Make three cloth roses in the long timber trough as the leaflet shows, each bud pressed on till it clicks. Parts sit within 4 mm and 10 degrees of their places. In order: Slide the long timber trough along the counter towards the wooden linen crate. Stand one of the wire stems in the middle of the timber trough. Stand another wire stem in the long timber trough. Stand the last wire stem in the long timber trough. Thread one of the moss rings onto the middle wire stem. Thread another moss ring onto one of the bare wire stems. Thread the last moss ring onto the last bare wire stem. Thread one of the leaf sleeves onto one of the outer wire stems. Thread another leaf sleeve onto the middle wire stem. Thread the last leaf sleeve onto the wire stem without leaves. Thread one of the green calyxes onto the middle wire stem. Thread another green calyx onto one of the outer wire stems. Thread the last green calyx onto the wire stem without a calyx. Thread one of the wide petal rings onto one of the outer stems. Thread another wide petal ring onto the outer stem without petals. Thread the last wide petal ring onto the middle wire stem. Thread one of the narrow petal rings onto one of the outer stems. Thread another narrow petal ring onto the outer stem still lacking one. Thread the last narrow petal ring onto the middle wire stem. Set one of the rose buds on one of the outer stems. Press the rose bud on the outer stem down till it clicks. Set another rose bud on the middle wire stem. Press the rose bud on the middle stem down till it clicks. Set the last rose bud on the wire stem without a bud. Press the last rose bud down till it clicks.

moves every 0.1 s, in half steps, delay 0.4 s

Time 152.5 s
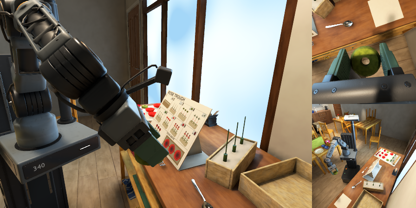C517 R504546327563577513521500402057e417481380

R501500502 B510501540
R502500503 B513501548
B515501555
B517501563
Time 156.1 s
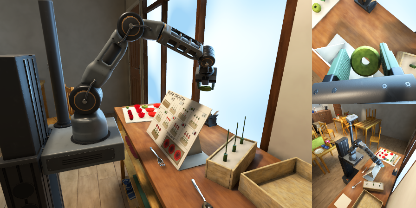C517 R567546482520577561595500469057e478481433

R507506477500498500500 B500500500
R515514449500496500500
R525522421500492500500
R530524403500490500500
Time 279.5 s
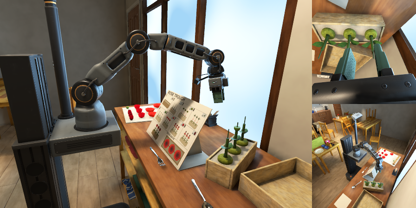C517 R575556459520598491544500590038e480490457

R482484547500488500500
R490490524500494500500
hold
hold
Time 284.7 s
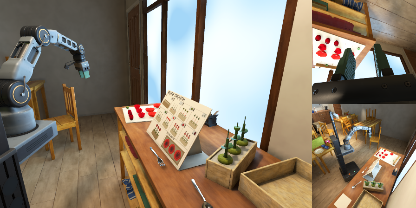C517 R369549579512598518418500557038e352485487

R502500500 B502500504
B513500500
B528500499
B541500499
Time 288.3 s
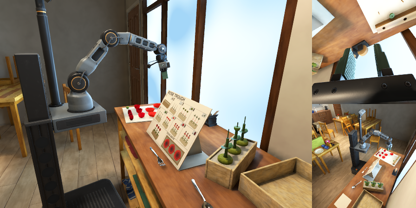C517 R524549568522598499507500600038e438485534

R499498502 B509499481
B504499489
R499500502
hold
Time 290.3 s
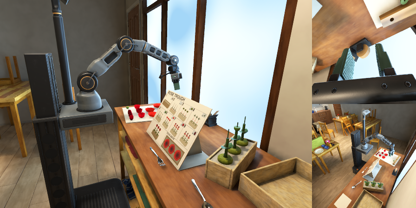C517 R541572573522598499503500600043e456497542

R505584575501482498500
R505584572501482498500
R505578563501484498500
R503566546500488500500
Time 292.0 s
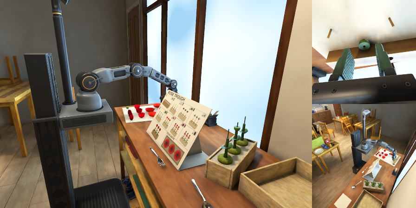C517 R543615606521598506474500597043e466536559

hold
hold
R500500500501500498460
R500500500501500498460
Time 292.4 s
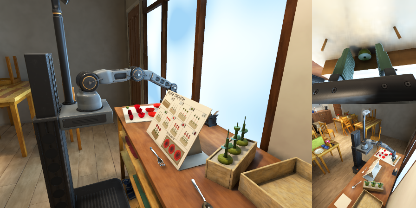C517 R542622606521598506474500597043e466541560

R500500500500500500460
R500500500500500500462
hold
hold
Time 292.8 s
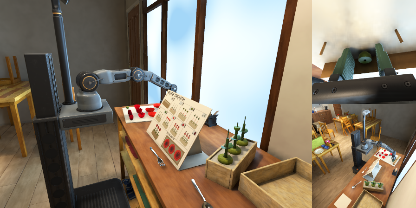C517 R543622606522597506474500597042e466540560

hold
hold
R500474500
R500450496
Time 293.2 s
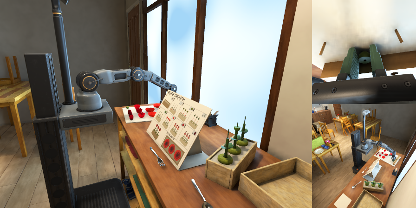C517 R543622606522597506474500597024e466540560

R499430481500502500500
R499428462499504502500
R500420440499506502500
R498420423499508502500
R500420412500510500500
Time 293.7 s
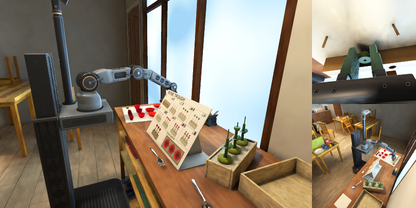C517 R543616605522597506474500597024e466532559

R499422409498510499500
R499422409497510501500
R499422409499510502500
R502424409499510502500
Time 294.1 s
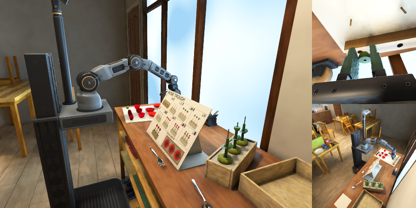C517 R543599592522597505479499598024e463513551

R502424409500510500500
R501424410500510500500
R499424409499512502500
R501424410499510502500
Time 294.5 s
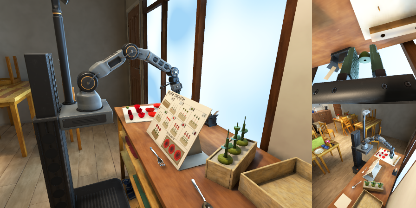C517 R543583573523597503486500599024e459499540

R501422410500510500500
R501424410498510499500
R500428417498510499500
R501442434499508502500
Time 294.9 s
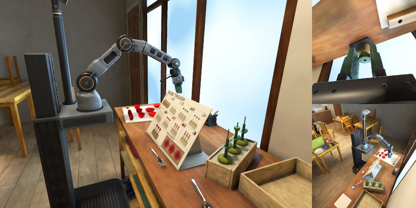C517 R543567554522597502494500600024e453489531

R502460453499506502500
R501480475
hold
hold
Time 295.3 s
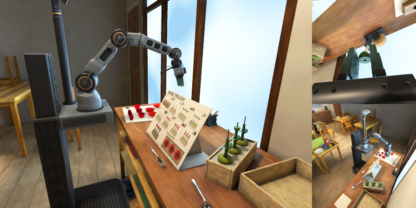C517 R543552536523597500501500600024e449484524

hold
hold
hold
B497500500
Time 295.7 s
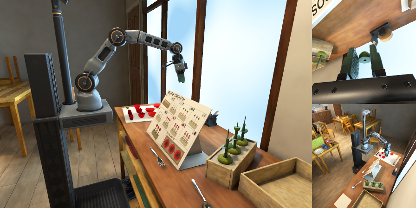C517 R543548532522597499502500600024e448484523

B489500500
B477500500
B464500499
R498498499501500498500 B453500498
R498498499 B444500498
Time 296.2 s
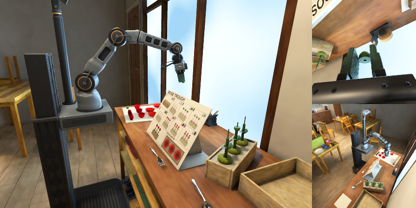C517 R543548532522597499502501600024e447484522

B438500498
B433500499
B433500499
B434500500
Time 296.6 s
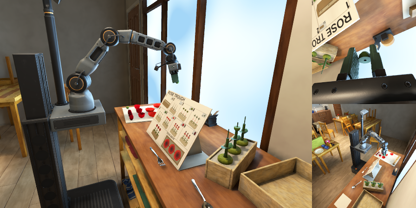C517 R528548526523597499502500600024e430484515

B437500500
B443500500
B453500500
B463500500
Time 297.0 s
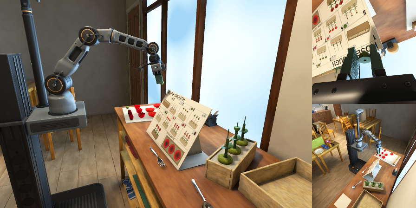C517 R503548515523597499502500600024e405484504

B475500500
B488500499
B497500496
B501500488
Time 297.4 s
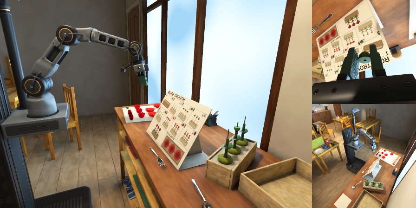C517 R482547506523597499502500600024e386484496

B501500475
R499498497 B500500462
R500500496 B500500451
B500500442
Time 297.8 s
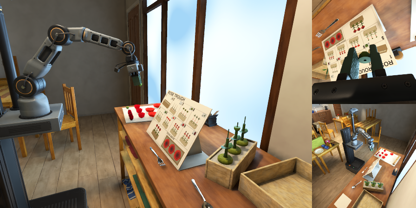C517 R478548503523597499503500600024e383484494

B500500434
R501500498 B500500427
B500500422
B500500419
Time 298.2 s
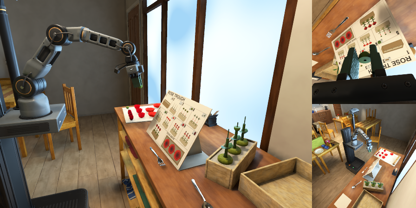C517 R479548484523597496515500599024e384484485

B500500417
B500500418
B500500421
B500500425
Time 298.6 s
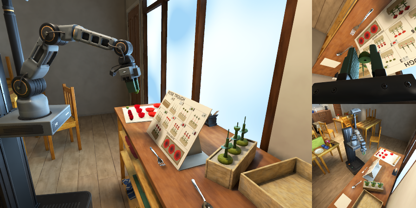C517 R476548450521597492535500594024e383484471

B500500431
B499500439
B499500449
B500500459
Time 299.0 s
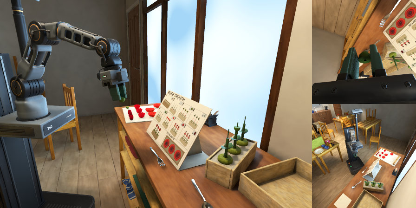C517 R464548415519597487556500583024e379484458

R500500502 B500500470
B500500482
R500500502 B502500494
R503500503 B510500500
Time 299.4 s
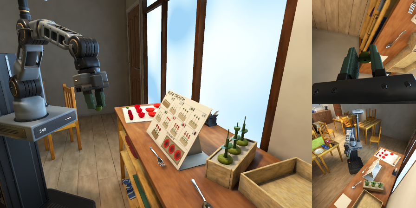C517 R450548392516597484569500572024e374484449

B522500501
R504502499 B537500501
B549500501
B558500501
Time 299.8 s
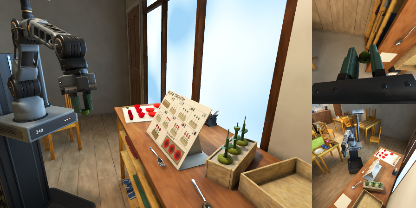C517 R446548386516597483573500569024e374484447

B562500500
B564500500
B561500500
B554500500
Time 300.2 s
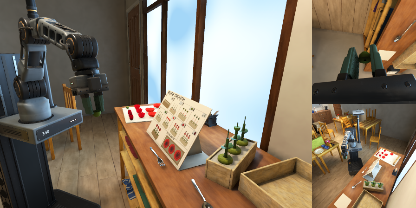C517 R462548380516597483573500569024e391484440

B544500500
B532500500
B517500500
B506500503
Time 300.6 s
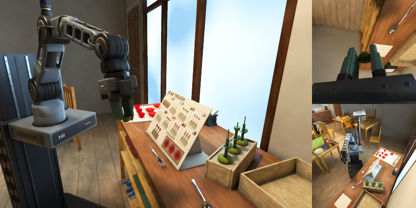C517 R486548371515597483573500569024e415484431

B503500511
B506501524
R504502501 B509501538
B512501549
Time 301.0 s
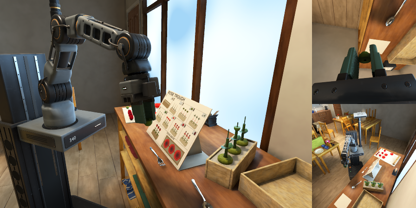C517 R497548366515597483573500569024e423484427

R501498504 B515501558
R502500502 B518502566
B519502573
B520502577
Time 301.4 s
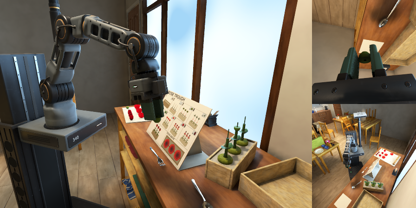C517 R506548376517597485567500574024e429484431

B521502578
R500500502 B522502580
R502500502 B521502578
B520502574
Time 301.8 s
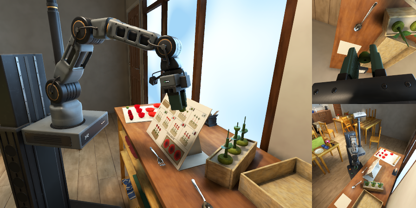C517 R528548403519597488551500586024e442484442

B518502568
B516502560
B514501551
R499500497 B511501541
